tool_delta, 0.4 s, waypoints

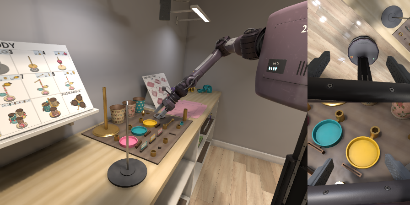R 40 360 932, -66 74 -7, -11 0 99, 100. L 26 -78 287, 0 100 0, -12 0 99, 110. Base. Camera 443, 1 29 96, 100 -4 0

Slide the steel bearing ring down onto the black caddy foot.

R454643480494500507500 L500500500500500500500 B500500500
